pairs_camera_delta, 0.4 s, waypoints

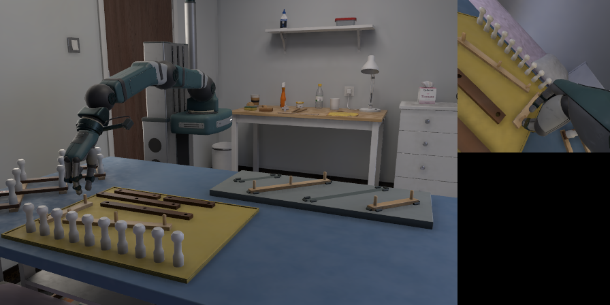R -355 85 955, 0 98 22, -32 21 -93, 8, tips 15 31 124, 15 63 125, 7 44 74. Base. Camera 1127, -1 -98 -22

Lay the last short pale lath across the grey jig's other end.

position x=+0 y=+24 z=+5 grip=+1 thumb thumb_x=+0 thumb_y=+0 thumb_z=+0 index index_x=+0 index_y=+0 index_z=+0 middle middle_x=+0 middle_y=+0 middle_z=+0 | base forward=+0 left=+0 turn_left=+0.0
